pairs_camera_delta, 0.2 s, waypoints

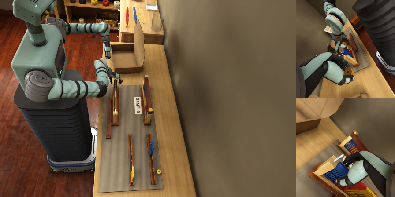R -242 -119 1482, -13 62 77, 99 6 12, 41, tips 13 13 104, 20 66 105, 6 66 105. L -310 -320 1511, -15 61 78, -43 -75 51, 20, tips 14 -22 105, 21 -54 105, 6 -55 105. Base. Camera 2058, 14 -61 -78

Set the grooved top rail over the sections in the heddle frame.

R: position x=+3 y=-10 z=-17 grip=+1 thumb thumb_x=+0 thumb_y=+0 thumb_z=+0 index index_x=+0 index_y=+0 index_z=+0 middle middle_x=+0 middle_y=+0 middle_z=+0 | L: position x=+0 y=+0 z=+0 grip=-15 thumb thumb_x=+1 thumb_y=-16 thumb_z=-4 index index_x=-1 index_y=+8 index_z=-2 middle middle_x=+0 middle_y=+7 middle_z=-3 | base forward=+0 left=+0 turn_left=+0.0
